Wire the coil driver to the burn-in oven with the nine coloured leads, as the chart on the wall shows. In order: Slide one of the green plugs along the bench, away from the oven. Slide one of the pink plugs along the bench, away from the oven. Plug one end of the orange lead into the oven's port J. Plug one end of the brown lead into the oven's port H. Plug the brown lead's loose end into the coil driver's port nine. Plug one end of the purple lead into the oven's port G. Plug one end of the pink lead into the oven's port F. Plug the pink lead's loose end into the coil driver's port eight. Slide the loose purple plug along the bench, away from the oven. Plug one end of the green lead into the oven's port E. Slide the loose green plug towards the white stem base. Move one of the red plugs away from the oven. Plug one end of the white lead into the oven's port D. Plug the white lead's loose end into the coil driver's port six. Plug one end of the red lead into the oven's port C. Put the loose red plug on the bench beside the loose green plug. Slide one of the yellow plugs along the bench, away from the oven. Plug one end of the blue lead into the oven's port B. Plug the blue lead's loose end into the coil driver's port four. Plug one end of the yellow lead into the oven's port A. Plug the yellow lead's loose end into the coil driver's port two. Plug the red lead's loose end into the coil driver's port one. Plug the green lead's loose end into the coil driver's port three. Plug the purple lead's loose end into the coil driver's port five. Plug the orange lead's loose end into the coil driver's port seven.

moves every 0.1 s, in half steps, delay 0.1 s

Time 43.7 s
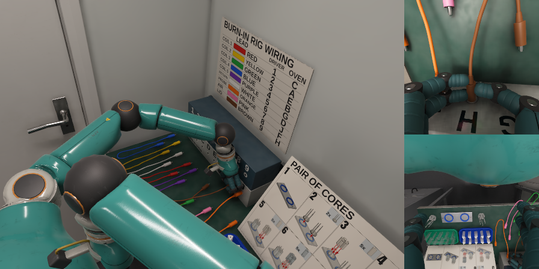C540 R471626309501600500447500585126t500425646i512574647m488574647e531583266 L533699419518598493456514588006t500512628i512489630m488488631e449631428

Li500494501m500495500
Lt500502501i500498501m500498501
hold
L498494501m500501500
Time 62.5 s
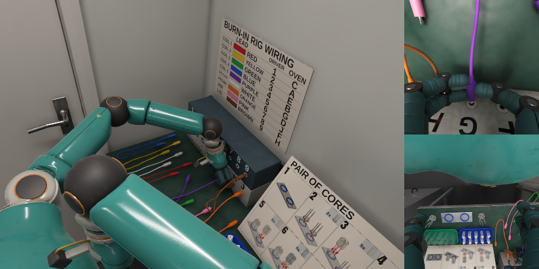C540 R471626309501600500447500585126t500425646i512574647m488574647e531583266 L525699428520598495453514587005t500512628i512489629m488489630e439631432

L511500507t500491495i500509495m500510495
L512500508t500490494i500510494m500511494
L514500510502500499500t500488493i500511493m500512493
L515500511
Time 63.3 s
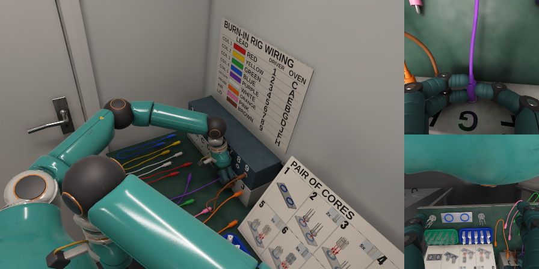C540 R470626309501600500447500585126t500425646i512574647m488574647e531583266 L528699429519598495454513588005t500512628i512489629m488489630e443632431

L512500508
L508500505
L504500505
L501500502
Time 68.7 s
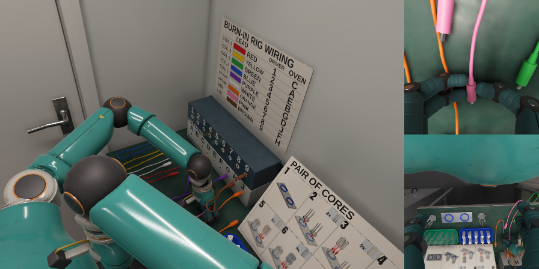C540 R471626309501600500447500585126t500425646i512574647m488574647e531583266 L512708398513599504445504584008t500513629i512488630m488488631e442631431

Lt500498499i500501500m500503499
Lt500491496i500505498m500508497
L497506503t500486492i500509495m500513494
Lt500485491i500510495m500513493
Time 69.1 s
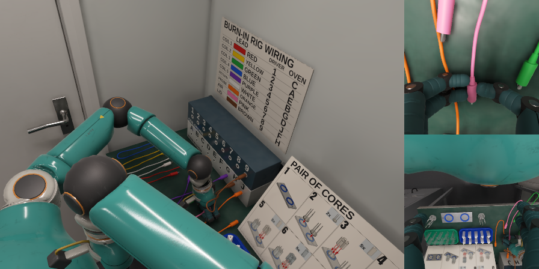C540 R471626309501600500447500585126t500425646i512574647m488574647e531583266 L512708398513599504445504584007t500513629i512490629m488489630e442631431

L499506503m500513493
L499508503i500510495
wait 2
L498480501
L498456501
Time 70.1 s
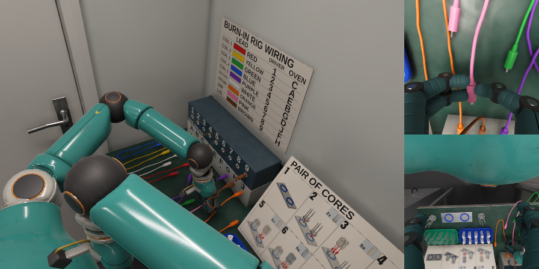C540 R471626309501600500447500585126t500425646i512574647m488574647e531583266 L512695398513599504445504584005t500512628i512490629m488489630e440625431

L500410500
L499408498
L499408498
L500414504
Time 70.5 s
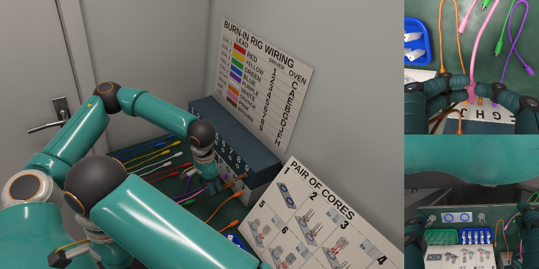C540 R471626309501600500447500585126t500425646i512574647m488574647e531583266 L512675398513599504445504584005t500512628i512490629m488489630e438616430

L498432522
L495458543
L493496562497500499500e470502511
L491530574497502497500e464516518
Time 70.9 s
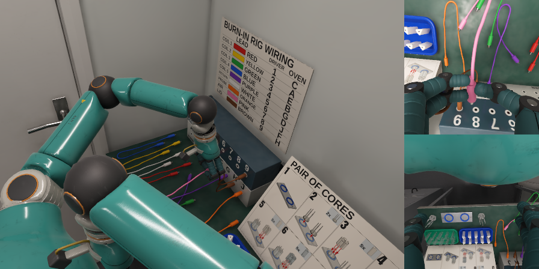C540 R471626309501600500447500585126t500425646i512574647m488574647e531583266 L512660403513599504446504584005t500512628i512490629m488489630e436612429

L491550578499504496500e465526520
L492556576499504496500e466526517
L493560567497504497500
L495566560497504497500
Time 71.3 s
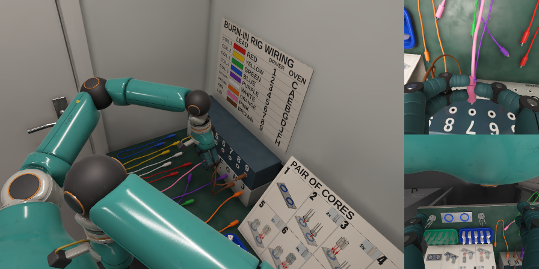C540 R471626309501600500447500585126t500425646i512574647m488574647e531583266 L510667417515599501447507585005t500512628i512490629m488489630e428616433

L502574551499504496500
L507580540499504496500
L513584529496504495500
L521582522496504495500
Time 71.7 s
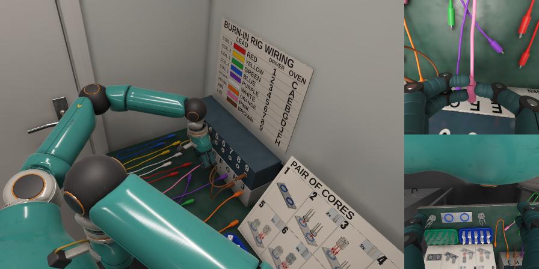C540 R471626309501600500447500585126t500425646i512574647m488574647e531583266 L510685430517598498451510586005t500512628i512490629m488489630e425624435

L527564520
L529540521e530516495
L519518512499500498500
L508504504
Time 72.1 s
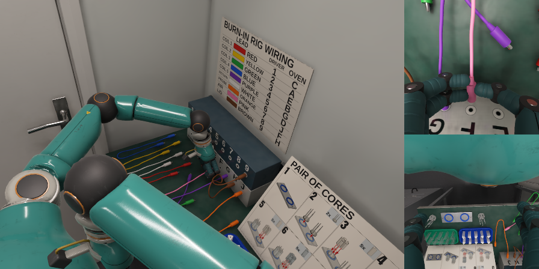C540 R471626309501600500447500585126t500425646i512574647m488574647e531583266 L515699435519598496452513587005t500512628i512490629m488489630e430630435

hold
hold
hold
L503500501
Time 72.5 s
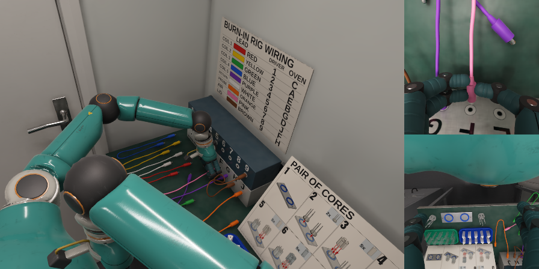C540 R471626309501600500447500585126t500425646i512574647m488574647e531583266 L516699435520598495452514587005t500512628i512490629m488489630e431631435

L508500504500502500500
L510500505
L510500505501502502500
L510498505
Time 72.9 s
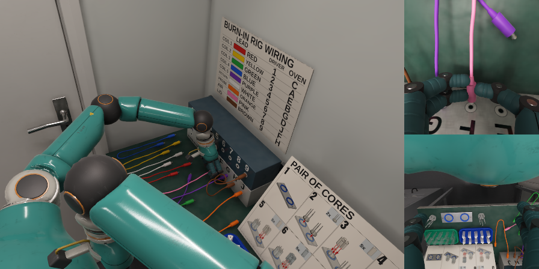C540 R471626309501600500447500585126t500425646i512574647m488574647e531583266 L518699436520598495453514587005t500512628i512490629m488489630e432631435

L510498505
L511500507
L511500507
L511500507
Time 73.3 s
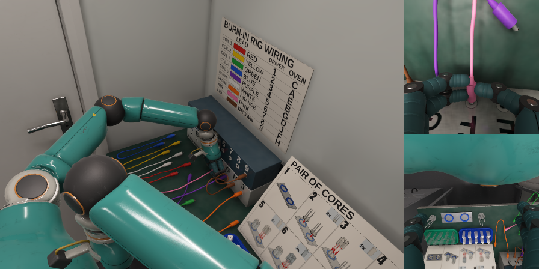C540 R471626309501600500447500585126t500425646i512574647m488574647e531583266 L520699437519598495454513588005t500512628i512490629m488489630e435632434

L514500508
L515498511
L518498513t500486491i500511494m500514493
L519498512
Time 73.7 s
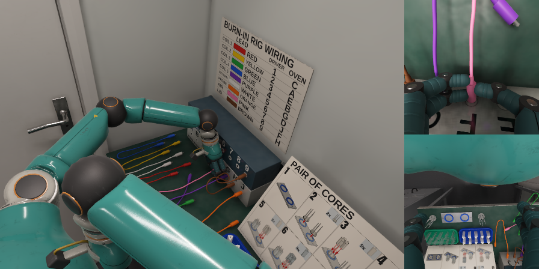C540 R470626308501600500447500585126t500425646i512574647m488574647e531583266 L521699438519598495454513588005t500511628i512490629m488489630e436632433

L514498510
L515498511
L512500508
L508500505
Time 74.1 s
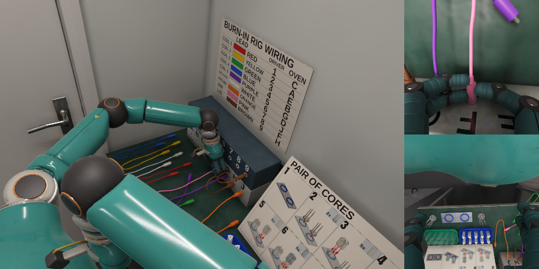C540 R470626308501600501447500585126t500425646i512574647m488574647e531583266 L522699438518598495454513588005t500511628i512490630m488489630e437633433

L503500503
L501500502
L500500500
hold
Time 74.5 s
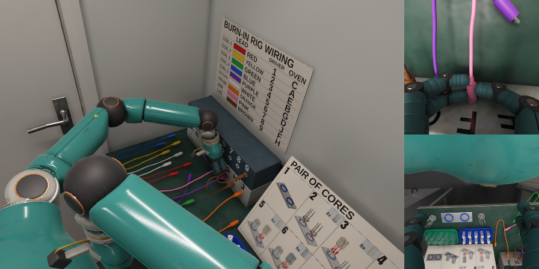C540 R471626309501600500447500585126t500425646i512574647m488574647e531583266 L522699438519598495454513588005t500511629i512490630m488489630e436632433

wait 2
Lt500492495i500506497m500508496
Lt500501499i500498500m500499499
Lt500506501i500493501m500494500
Lt500506501i500493501m500494500
Lt500506501i500494501m500494500
Lt500502500i500498500m500498500
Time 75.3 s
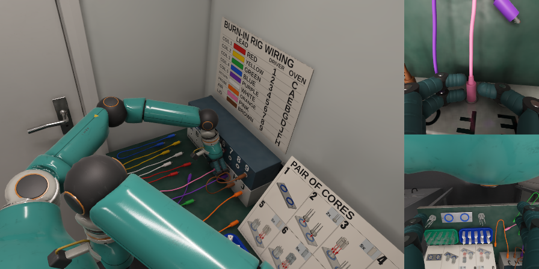C540 R471626309501600500447500585126t500425646i512574647m488574647e531583266 L522699438519598495454513588014t500516629i512485630m488485631e436632433

hold
L497494499
L495476498500502500500
L486462492502508499500
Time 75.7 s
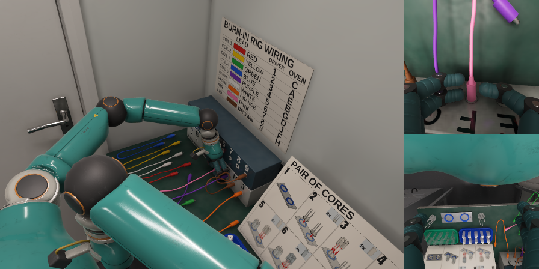C540 R471626309501600500447500585126t500425646i512574647m488574647e531583266 L521698438519598495454513588018t500518629i512483630m488483631e436632434

L466462483503524501500
L445470472503538503500e453476511
L431480458504546505500e441474509
L428488444506546504500
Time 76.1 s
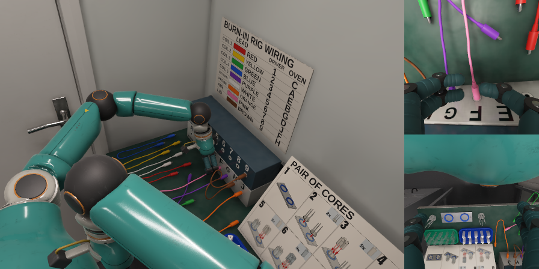C540 R471626309501600500447500585126t500425646i512574647m488574647e531583266 L512690433517598494473511596018t500518629i512483630m488483631e429628435

L431498434503542503500
L439504427503538503500
L449510421503536503500
L463512413503534501500
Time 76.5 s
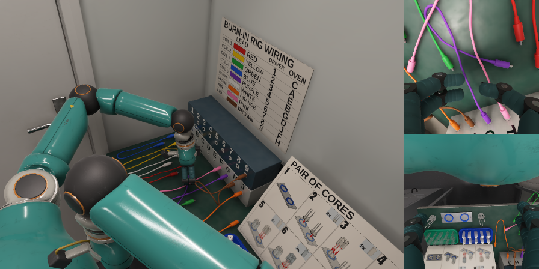C540 R471626309501600500447500585126t500425646i512574647m488574647e531583266 L498690418513599493504507600018t500518629i512483630m488483631e417625437

L488518411503534501500e525502497
L511522408503534503500e552506496
L524524410503532501500e566512493
L527524417503528501500e569512489
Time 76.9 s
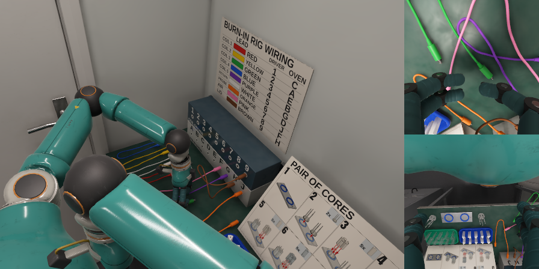C540 R471626309501600500447500585126t500425646i512574647m488574647e531583266 L496694399511599492529504596018t500518629i512483630m488483631e421625436

L523518436502522499500e557508487
L516512458500516500500
L508506480
hold
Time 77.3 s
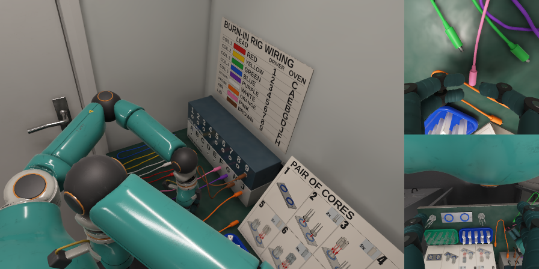C540 R471626309501600500447500585126t500425646i512574647m488574647e531583266 L500698386509599492543503590018t500518629i512483630m488483631e434627434

hold
hold
L501516502500502500500
L503532503
L503536503499502498500
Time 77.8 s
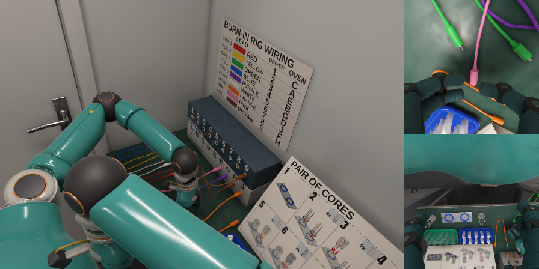C540 R471626309501600500447500585126t500425646i512574647m488574647e531583266 L500699386509599492544504590018t500518629i512483630m488483631e434628434

L501532502
L500528500
L500526500
hold
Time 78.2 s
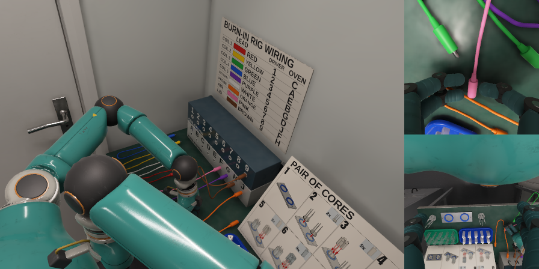C540 R471626309501600500447500585126t500425646i512574647m488574647e531583266 L501706387510599491545504589018t500518629i512483630m488483631e435632434

L499506503
hold
Li500499502
Lt500495501i500503502m500504501
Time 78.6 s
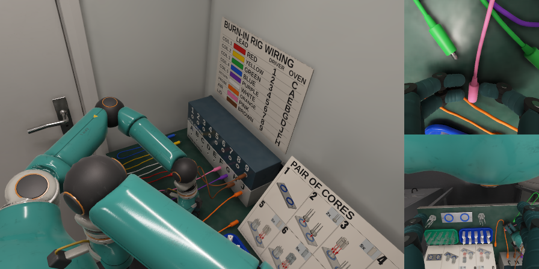C540 R471626309501600500447500585126t500425646i512574647m488574647e531583266 L501708386510599491545504589017t500518629i512484629m488484630e435633434

hold
Li500504501m500505500
Lt500499500i500504501m500506500
Lt500502500i500504501
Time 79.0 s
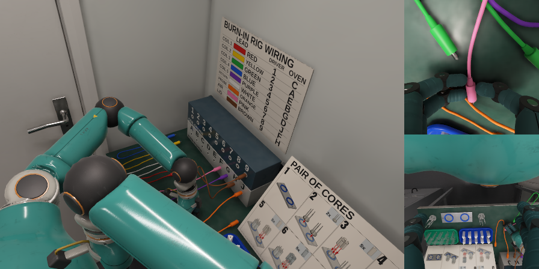C540 R471626309501600500447500585126t500425646i512574647m488574647e531583266 L501707386510599491545504589010t500513630i512487630m488487631e435633434

Li500499501m500501500
Lt500495497i500503499m500505497
L501506504t500488493i500508496m500510494
Lt500484490i500511494m500513492
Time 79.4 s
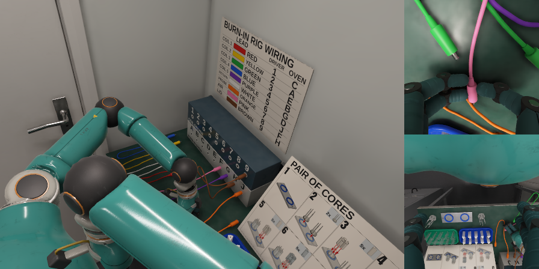C540 R471626309501600500447500585126t500425646i512574647m488574647e531583266 L500708386510599491545504589009t500515629i512488629m488488631e435633434

hold
Lt500487492i500511495
L499504503t500487492
hold
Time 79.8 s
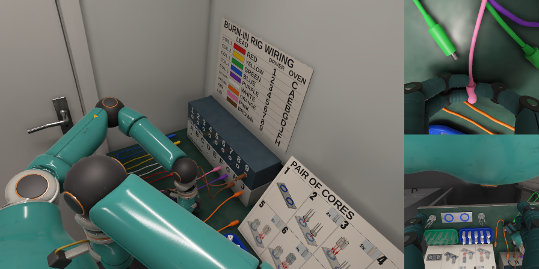C540 R471626309501600500447500585126t500425646i512574647m488574647e531583266 L501708386510599491545504589005t500512628i512489628m488489630e435633434

hold
L500480500
L499458503500496500500
L498438505500486500500
L495430510498476501500
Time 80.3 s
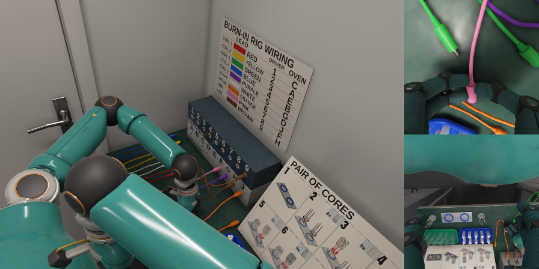C540 R471626309501600500447500585126t500425646i512574647m488574647e531583266 L501703387510599491543504590005t500512628i512490629m488490630e434631434

L498424518496470500500
L501424525496468500500
L509426535496470501500e480466499
L514430542496472501500e484468497
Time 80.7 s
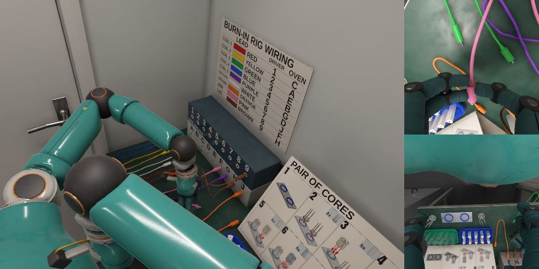C540 R471626309501600500447500585126t500425646i512574647m488574647e531583266 L500687391512599491524505597005t500512628i512490629m488490630e429624434

L519434544496474500500e490472495
L525442548497476499500e500484496
L537456552497474499500e515492494
L550472554497470499500e525496493
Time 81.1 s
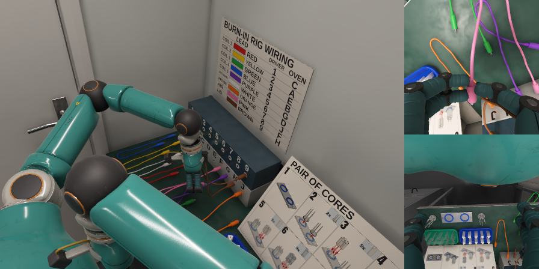C540 R471626309501600500447500585126t500425646i512574647m488574647e531583266 L505673400514599491504508600005t500512628i512490629m488490630e427619434

L558492553497468499500e537502490
L562506547497466499500e541506489
L560522535497462497500e539510490
L553536523497458497500
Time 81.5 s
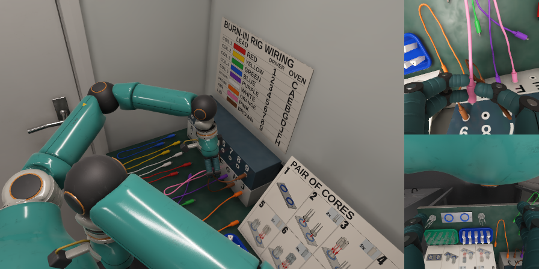C540 R471626309501600500447500585126t500425646i512574647m488574647e531583266 L517670412516598492480511597005t500512628i512490629m488490630e434619432

L545532517499468496500
L535522515499480496500
L521510509
hold
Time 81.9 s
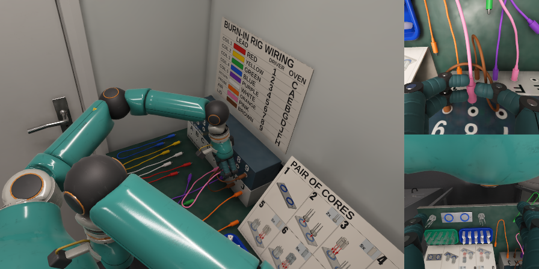C540 R471626309501600500447500585126t500425646i512574647m488574647e531583266 L527676416519598494458513590005t500512628i512490629m488490630e442622430

hold
L500500500
hold
hold
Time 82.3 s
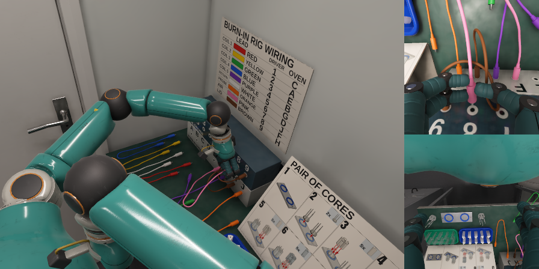C540 R471626309501600500447500585126t500425646i512574647m488574647e531583266 L528677416520598495457514589005t500512628i512490629m488490630e442622430

L505500502
L508500504499500503500
L510500505
L510500505
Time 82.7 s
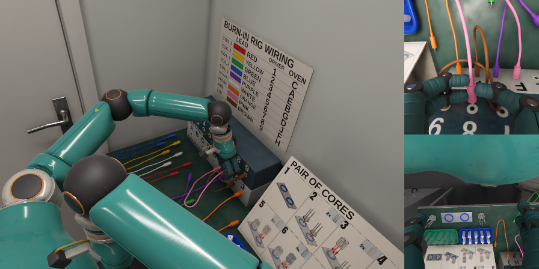C540 R471626309501600500447500585126t500425646i512574647m488574647e531583266 L529677417519598494457514589005t500512628i512490629m488490630e443623429

L511498507
L511498507
L511500507
L511500507500500500500
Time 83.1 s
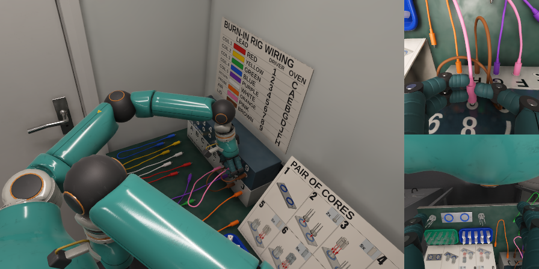C540 R471626309501600500447500585126t500425646i512574647m488574647e531583266 L531677418519598494457514589005t500512628i512490629m488490630e445623428

L514500508
L514500510
L517500511
L519500512
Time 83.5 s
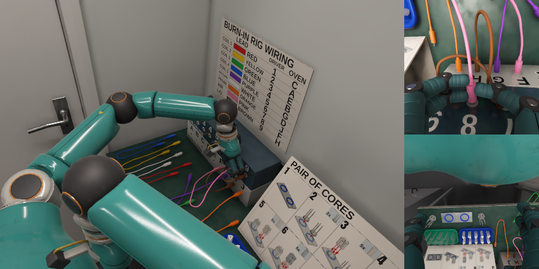C540 R470626309501600500447500585126t500425646i512574647m488574647e531583266 L532677419518598494457514589005t500512628i512490629m488490630e447624427

L520500514
L515500511
hold
L512500508
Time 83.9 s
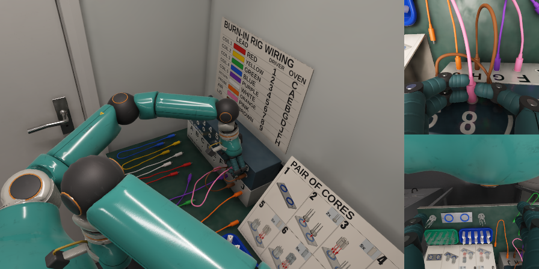C540 R470626308501600500447500585126t500425646i512574647m488574647e531583266 L533677419518598494456514589005t500512628i512490629m488490630e448624427

L508500505
L503500503
L500500500
hold
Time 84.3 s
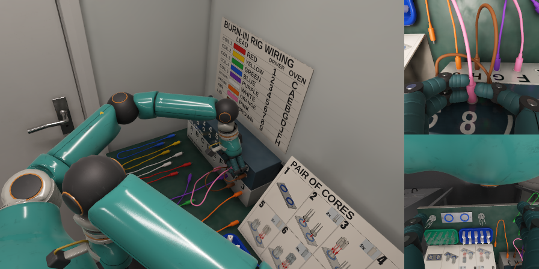C540 R471626309501600500447500585126t500425646i512574647m488574647e531583266 L533677419519598494456514589005t500512628i512490629m488490630e448624427

hold
L500500500500500500500
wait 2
Lt500486491i500511494m500513493
hold
Lt500488492i500509495m500511494
Lt500496497i500502499m500504498
Lt500504501i500496501m500496500
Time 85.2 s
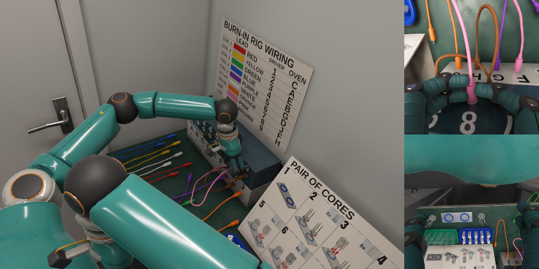C540 R471626309501600500447500585126t500425646i512574647m488574647e531583266 L533677419519598494456514589005t500511628i512490629m488489630e447624427

Lt500506501i500494501m500494500
Lt500506501i500493501m500494500
Lt500505501i500496501
Lm500499501
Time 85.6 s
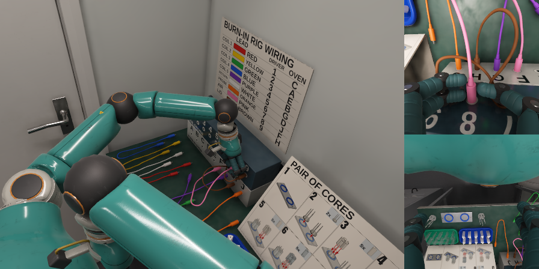C540 R471626309501600500447500585126t500425646i512574647m488574647e531583266 L533677419519598494456514589015t500516629i512485630m488485630e447624427

Lt500502500
L500488500
L497468499
L492444495500498500500
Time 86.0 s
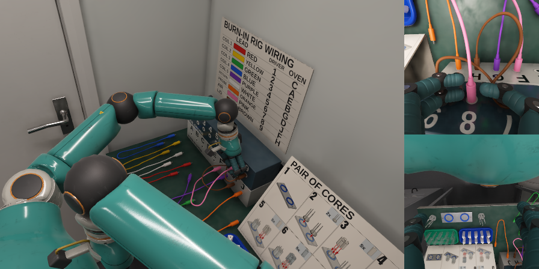C540 R471626309501600500447500585126t500425646i512574647m488574647e531583266 L533676419519598494456514589019t500519629i512483631m488483631e447623427

L485424493500494500500t500500501
L467440504503480501500t500498501
L446476520503460503500t500498500
L431494539502450506500e439484521
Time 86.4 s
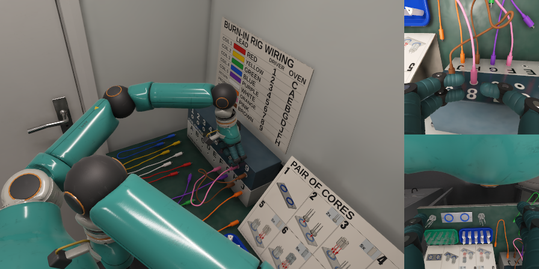C540 R471626309501600500447500585126t500425646i512574647m488574647e531583266 L529663419519598497450513586019t500519630i512483631m488483631e444618427

L427488551502450506500e438480517
L427490555502452506500
L427502555502452506500
L431528545501454504500
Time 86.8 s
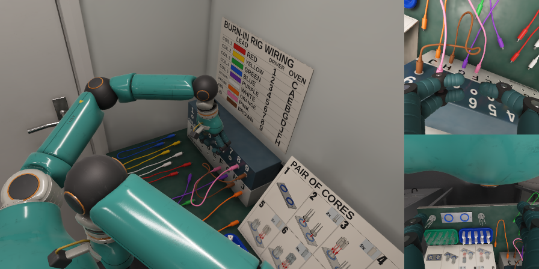C540 R471626309501600500447500585126t500425646i512574647m488574647e531583266 L515661428516599505425509565018t500518630i512483631m488483631e431614431

L442558528500458504500
L457580512500466504500
L471590498501472504500e484520508
L483594489501478502500e496520506
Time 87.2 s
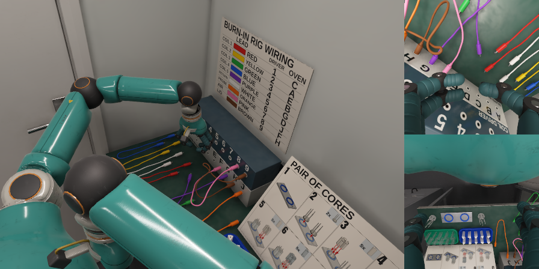C540 R471626309501600500447500585126t500425646i512574647m488574647e531583266 L500672436509599510406506534018t500518630i512483631m488483631e420618435

L490592485499482503500e504522505
L492582484499484503500
L495562487500488500500
L495538491500494500500
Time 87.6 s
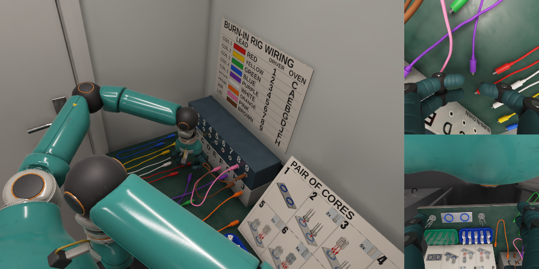C540 R471626309501600500447500585126t500425646i512574647m488574647e531583266 L497691433506599512402503519018t500518630i512483631m488483631e420623436

L497516497
hold
hold
hold
